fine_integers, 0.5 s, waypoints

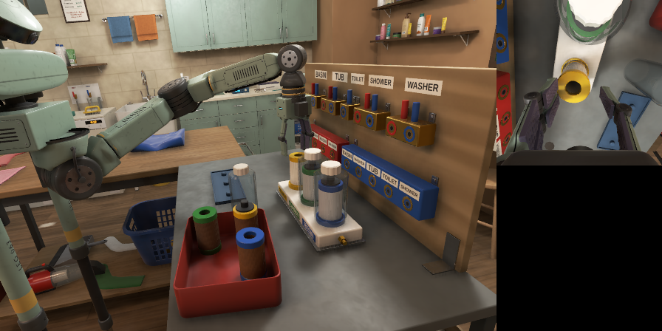R 821 59 167, 0 0 -100, -96 -28 0, 61. Base. Camera 597 -746 435, 9 93 -35, 99 -13 -9
82115,5917,16737,25098,-18892,21,6141,0,0,0

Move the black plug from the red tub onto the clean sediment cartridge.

72661,1239,17424,23378,-20999,-47,3578,-15,2,0
